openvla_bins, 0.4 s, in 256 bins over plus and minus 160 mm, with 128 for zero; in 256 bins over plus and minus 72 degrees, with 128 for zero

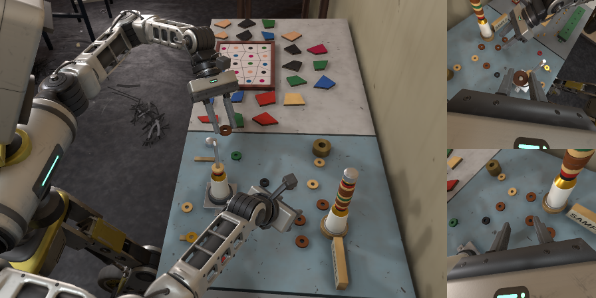R 153 137 908, 53 9 85, 71 50 -49, 48. L 3 -54 903, 29 95 7, -93 30 -20, 31. Base. Camera 848, -5 -67 -74

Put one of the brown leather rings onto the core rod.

150 139 143 128 129 128 111 105 126 103 128 128 128 1 128 128 128
